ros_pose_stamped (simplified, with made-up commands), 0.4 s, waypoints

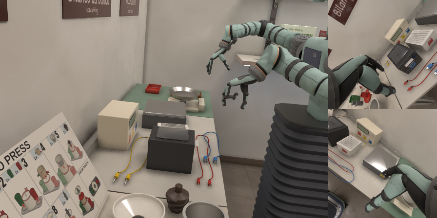R 439 -230 303, -30 21 -93, 95 0 -31, 81, tips 13 -10 103, 18 89 104, 3 90 105. L 430 318 288, 7 11 -99, -100 1 -7, 34, tips 13 -5 105, 13 -66 106, 5 -37 63. Base. Camera 591 1316 574, 7 -95 -31, -99 -10 8
right_pose: {position: {x: 0.4391, y: -0.2304, z: 0.3030}, orientation: {x: -0.707, y: -0.682, z: 0.038, w: 0.182}}
right_gripper: {position: 0.0806}
right_thumb: {thumb_x: 0.0127, thumb_y: -0.0104, thumb_z: 0.1033}
right_index: {index_x: 0.0178, index_y: 0.0890, index_z: 0.1043}
right_middle: {middle_x: 0.0034, middle_y: 0.0897, middle_z: 0.1053}
left_pose: {position: {x: 0.4300, y: 0.3178, z: 0.2883}, orientation: {x: -0.704, y: 0.707, z: 0.014, w: 0.062}}
left_gripper: {position: 0.0338}
left_thumb: {thumb_x: 0.0129, thumb_y: -0.0051, thumb_z: 0.1047}
left_index: {index_x: 0.0132, index_y: -0.0664, index_z: 0.1056}
left_middle: {middle_x: 0.0052, middle_y: -0.0366, middle_z: 0.0627}
base: {forward: 0.0000, left: 0.0000, turn_left: 0.000}

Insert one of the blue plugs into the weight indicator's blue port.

right_pose: {position: {x: 0.4391, y: -0.2306, z: 0.3032}, orientation: {x: -0.707, y: -0.682, z: 0.038, w: 0.182}}
right_thumb: {thumb_x: 0.0126, thumb_y: -0.0103, thumb_z: 0.1033}
right_middle: {middle_x: 0.0034, middle_y: 0.0896, middle_z: 0.1053}
left_pose: {position: {x: 0.4293, y: 0.2734, z: 0.2101}, orientation: {x: -0.698, y: 0.707, z: 0.026, w: 0.111}}
left_gripper: {position: 0.0146}
left_thumb: {thumb_x: 0.0129, thumb_y: -0.0205, thumb_z: 0.1045}
left_index: {index_x: 0.0132, index_y: -0.0549, index_z: 0.1056}
left_middle: {middle_x: 0.0056, middle_y: -0.0364, middle_z: 0.0627}
base: {forward: 0.0000, left: 0.0001, turn_left: 0.000}
